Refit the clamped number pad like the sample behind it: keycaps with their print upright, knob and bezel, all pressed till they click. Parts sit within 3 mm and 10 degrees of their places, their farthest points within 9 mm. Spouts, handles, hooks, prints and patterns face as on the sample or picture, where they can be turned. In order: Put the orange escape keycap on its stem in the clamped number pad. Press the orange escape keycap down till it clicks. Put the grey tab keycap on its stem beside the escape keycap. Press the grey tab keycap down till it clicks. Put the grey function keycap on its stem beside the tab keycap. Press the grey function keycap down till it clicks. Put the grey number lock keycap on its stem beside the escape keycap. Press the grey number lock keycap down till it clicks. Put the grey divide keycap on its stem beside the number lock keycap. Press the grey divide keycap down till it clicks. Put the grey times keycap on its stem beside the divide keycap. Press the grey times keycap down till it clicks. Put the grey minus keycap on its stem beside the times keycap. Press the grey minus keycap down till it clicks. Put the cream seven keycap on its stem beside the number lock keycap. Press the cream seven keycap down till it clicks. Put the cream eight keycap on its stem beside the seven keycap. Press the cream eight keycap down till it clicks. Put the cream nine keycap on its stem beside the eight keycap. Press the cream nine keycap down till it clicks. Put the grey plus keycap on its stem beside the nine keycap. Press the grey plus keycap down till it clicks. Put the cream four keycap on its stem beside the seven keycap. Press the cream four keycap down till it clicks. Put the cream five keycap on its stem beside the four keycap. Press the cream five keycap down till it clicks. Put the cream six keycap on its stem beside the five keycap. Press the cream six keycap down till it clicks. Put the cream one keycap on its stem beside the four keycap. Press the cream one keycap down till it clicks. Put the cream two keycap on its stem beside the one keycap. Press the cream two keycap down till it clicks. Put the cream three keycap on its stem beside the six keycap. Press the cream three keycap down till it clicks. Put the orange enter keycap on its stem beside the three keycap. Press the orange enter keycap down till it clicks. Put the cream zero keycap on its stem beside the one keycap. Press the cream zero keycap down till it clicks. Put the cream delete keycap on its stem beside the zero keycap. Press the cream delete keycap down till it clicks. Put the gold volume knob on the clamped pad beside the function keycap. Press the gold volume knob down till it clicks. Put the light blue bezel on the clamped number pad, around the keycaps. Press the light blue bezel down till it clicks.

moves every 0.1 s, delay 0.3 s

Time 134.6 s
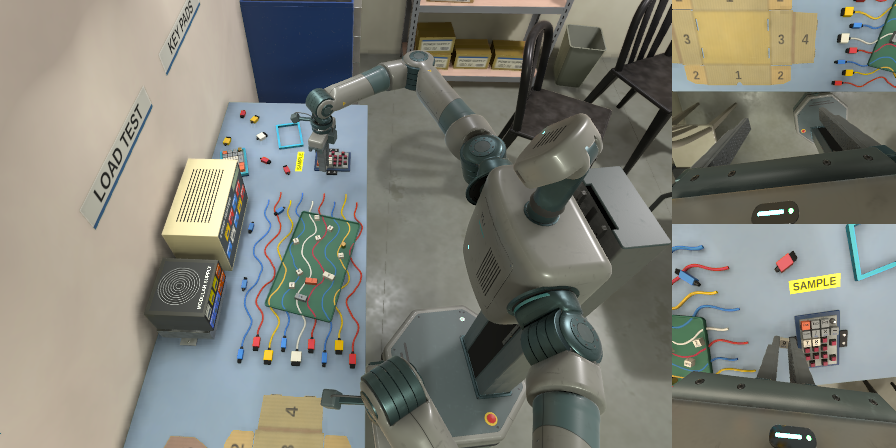C555 R487770504500600499531501595016e563702539 L516717285500600500491500600128e564675220

R506502521501486500500
hold
hold
hold
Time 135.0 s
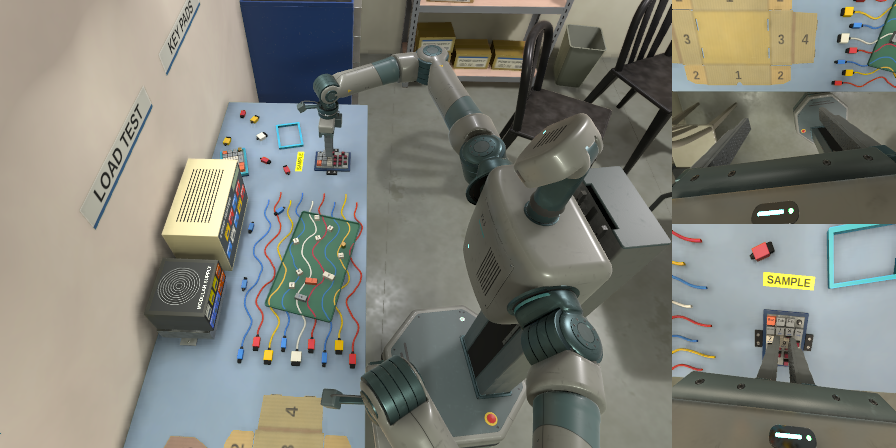C555 R492771520500600499509501600016e573699542 L516717285500600500491500600128e564675220

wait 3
R501499498
R501499497
hold
hold
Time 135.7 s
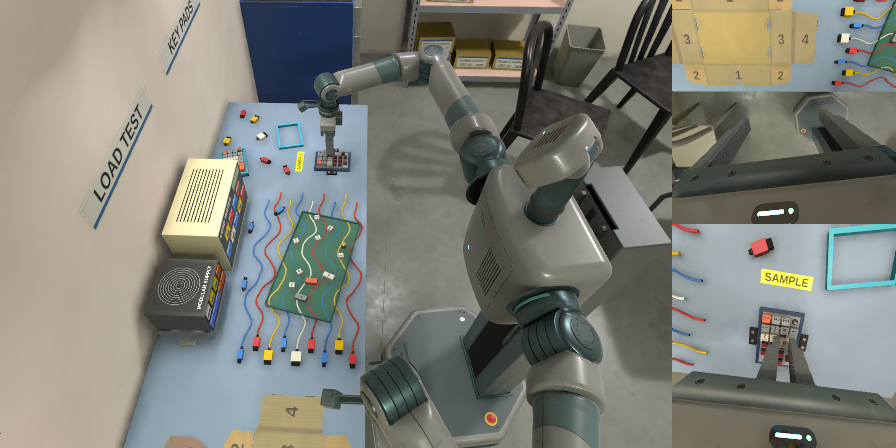C555 R492771522500600500505500600016e574699542 L516717285500600500491500600128e564675220

hold
hold
hold
hold
R502503500
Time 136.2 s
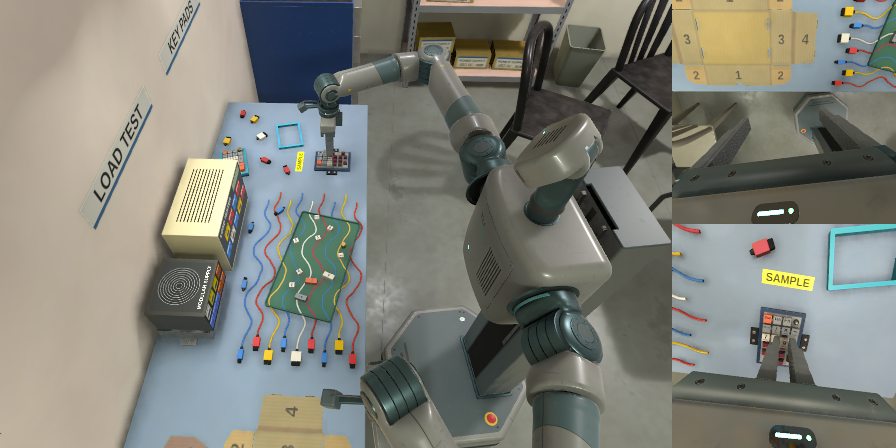C555 R492771521500600500506500600016e574699542 L516717285500600500491500600128e564675220

R502507500
R502510500
R501509500500500501510
R501506500500500501504
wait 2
